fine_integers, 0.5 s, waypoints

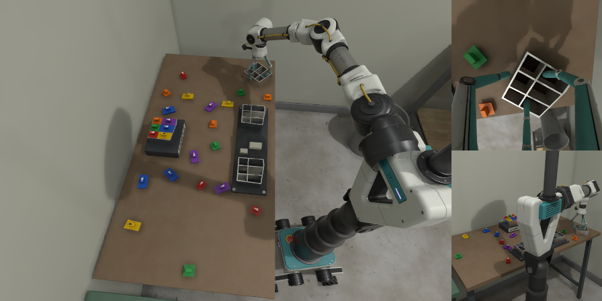R 197 -890 905, 0 0 -100, -79 -61 0, 82, tips 0 -48 199, 41 23 199, -41 24 199. Base. Camera 503 196 1946, -6 -50 -86, -99 12 0
19694,-88954,90521,28168,-13858,-17,8224,0,-4774,19890,4130,2336,19920,-4098,2378,19904,0,0,0

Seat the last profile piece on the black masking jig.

19727,-88980,89775,28157,-13860,-11,7804,0,-4474,19890,3830,2236,19920,-3856,2173,19901,11,-5,1
